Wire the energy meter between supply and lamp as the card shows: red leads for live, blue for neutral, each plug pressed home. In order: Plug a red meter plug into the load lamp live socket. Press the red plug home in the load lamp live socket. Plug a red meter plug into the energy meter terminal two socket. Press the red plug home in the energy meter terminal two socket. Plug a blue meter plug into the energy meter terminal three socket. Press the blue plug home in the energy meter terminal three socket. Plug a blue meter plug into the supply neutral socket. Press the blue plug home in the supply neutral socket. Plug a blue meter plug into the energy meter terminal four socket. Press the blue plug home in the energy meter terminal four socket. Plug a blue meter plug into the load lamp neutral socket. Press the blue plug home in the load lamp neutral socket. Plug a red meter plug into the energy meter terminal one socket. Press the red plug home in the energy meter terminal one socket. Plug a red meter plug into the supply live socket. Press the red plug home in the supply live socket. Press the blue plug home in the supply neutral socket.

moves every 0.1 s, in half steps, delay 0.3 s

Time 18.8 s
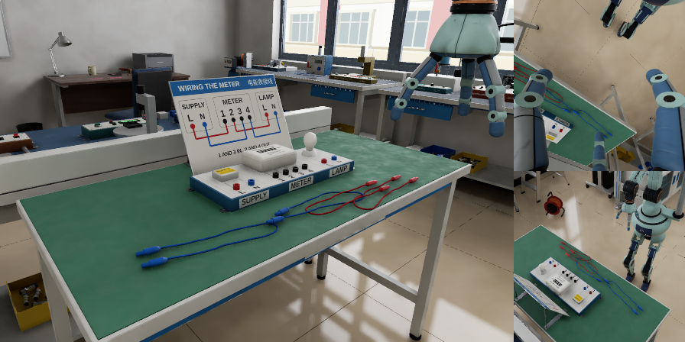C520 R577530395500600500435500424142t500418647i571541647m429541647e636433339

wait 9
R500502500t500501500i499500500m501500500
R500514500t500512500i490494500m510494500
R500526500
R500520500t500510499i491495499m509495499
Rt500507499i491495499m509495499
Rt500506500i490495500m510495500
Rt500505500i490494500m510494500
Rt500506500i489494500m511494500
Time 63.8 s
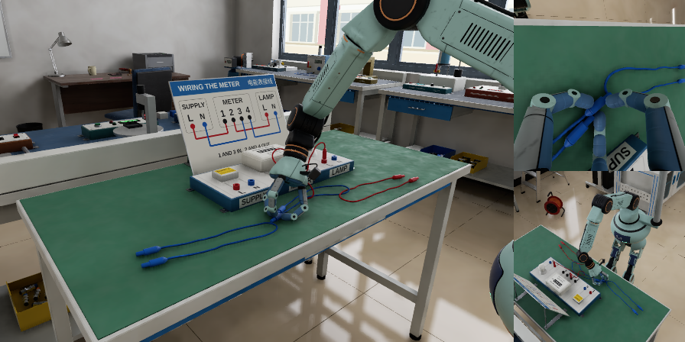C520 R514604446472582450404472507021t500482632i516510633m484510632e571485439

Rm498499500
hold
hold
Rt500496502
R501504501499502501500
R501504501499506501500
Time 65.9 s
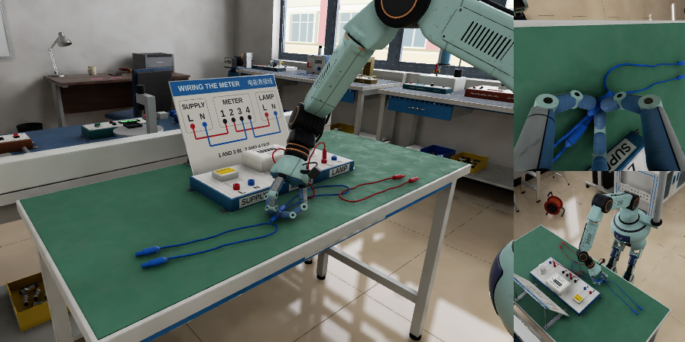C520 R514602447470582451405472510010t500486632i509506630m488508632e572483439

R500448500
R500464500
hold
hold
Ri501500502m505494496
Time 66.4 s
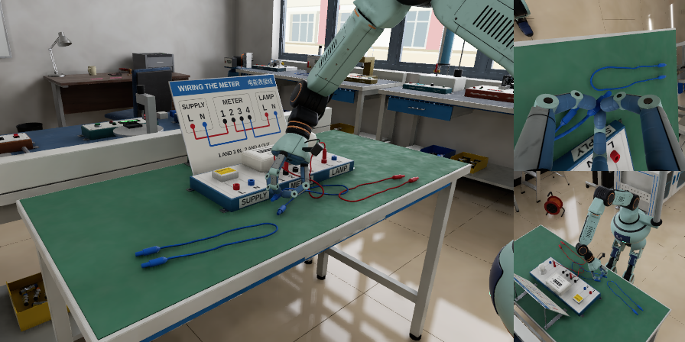C520 R514588447470582451405471510010t500486632i509505630m488508632e576474435

hold
hold
hold
hold
hold
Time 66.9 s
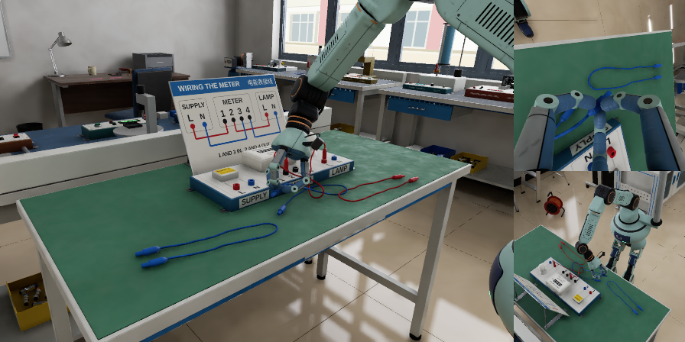C520 R514586447470582451405471510010t500486632i509505631m488508633e576473435

R499496501t500504497m505493495
R501480510508498500500
R506462521521494499500
R512444533534492498500
R514434544541490497500
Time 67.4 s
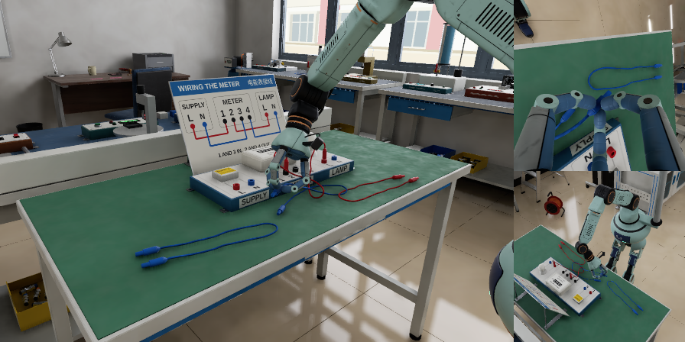C520 R514586447470582451405471510010t500486632i510505632m488508633e576473435

R516436556545486496500m506493494
R518446563547486495500t500506497i499499500
R519460567548486493500t500506496m507493493
R520470571548486490500
R521480573548486490500m507492493
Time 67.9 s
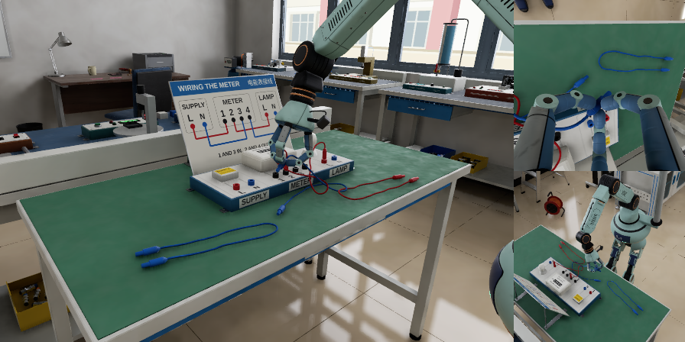C520 R517572458475594476404472493011t500486632i510506632m488507633e583460426

R521488576549486488500
R521492576549486485500
R521496576549486485500
R521502576549486485500
R521512576547488483500
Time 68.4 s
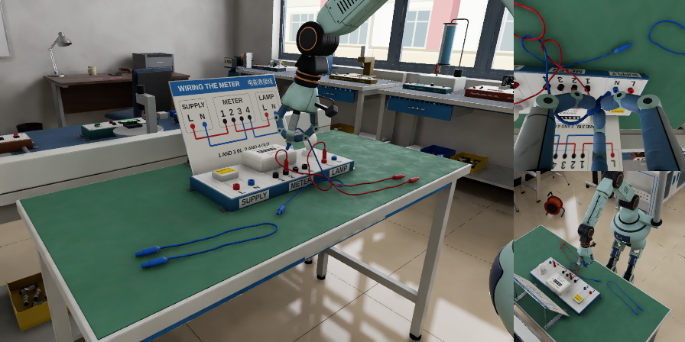C520 R523564479483597516405488471011t500486632i510505632m488507633e587454421

R520530574547488480500
R517550566545490480500
R511568541543492482500
R505576520537492484500
R498564504524494491500
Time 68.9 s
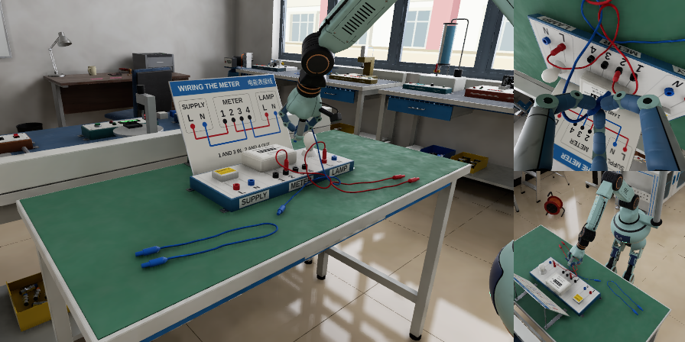C520 R530566500493584554410518459010t500486632i510505632m488507633e584457423

R499546501
R500526500504500499500t500504498i500500501m506494494
Rt500503498i501500500m505495495
Rt500504498
Rm506495495
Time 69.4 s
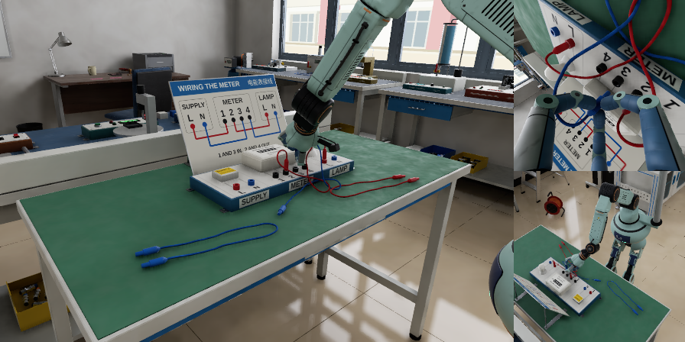C520 R531582507497568573416538461010t500486632i509505632m488507633e574470428

hold
hold
hold
R500506500
R503512500499500501500
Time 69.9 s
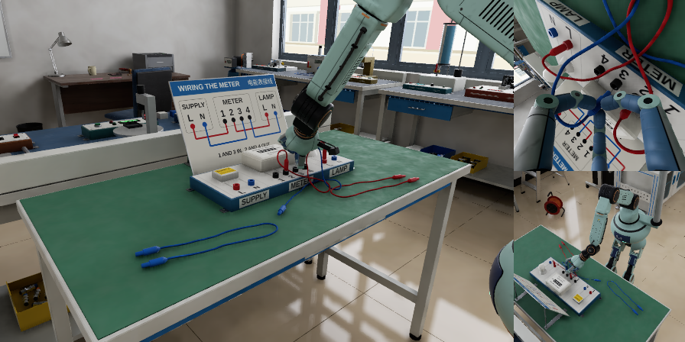C520 R531583507498567574416539462010t500486632i510505631m488508632e573471428

R503514500
R503514500499500501500
R500512503
R498508504
R496504504
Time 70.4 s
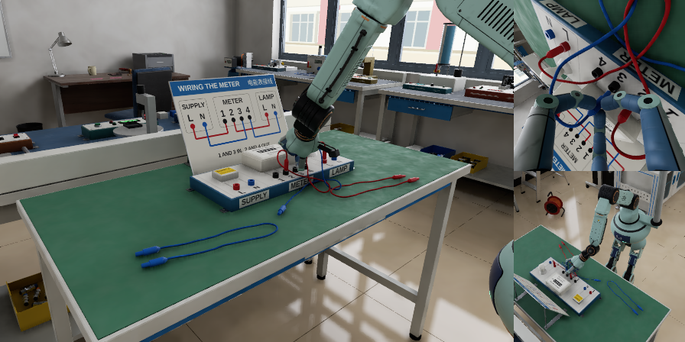C520 R531585507497568573416538462010t500486632i510505631m488508632e573472429

R496504504
R499506501
R500508500
R501510499i497499498
R501510499t500503498i499500499m505495496
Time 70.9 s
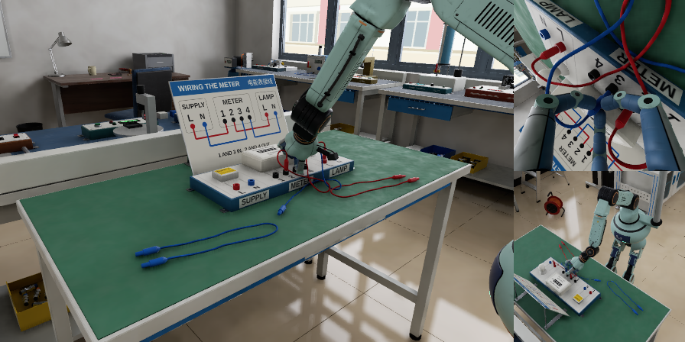C520 R531587508497568573416538462010t500486632i510505631m488508632e572473430

R501508499i498499499
Rt500504498i497499498m507495495
Rt500505498i497498498
Rt500506497m508494494
hold
